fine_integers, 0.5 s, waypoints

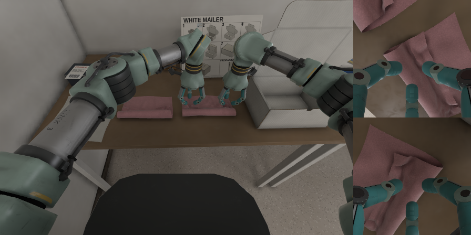R 589 -222 70, 3 1 -100, -100 0 -3, 30, tips 0 -23 147, 20 11 146, -20 12 146. L 590 -60 72, 0 1 -100, 100 5 0, 31, tips 0 24 146, 20 -12 147, -20 -12 147. Base. Head 0 50. Camera 105 -2 537, 64 0 -77, 0 -100 0
58863,-22220,7034,-22063,21976,-276,3040,0,-2295,14656,2047,1145,14649,-2012,1156,14639,58962,-5967,7224,-21619,-22738,-102,3073,0,2363,14649,2015,-1170,14656,-1997,-1175,14650,0,0,0,7,8727

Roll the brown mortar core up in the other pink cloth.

56605,-17975,10295,-18977,18894,-5595,3069,0,-2357,14606,2118,1167,14596,-2055,1167,14694,57435,5722,12460,-19349,-24724,-17,3077,0,2345,14644,2024,-1162,14656,-2004,-1183,14659,-14,0,4,8,8727
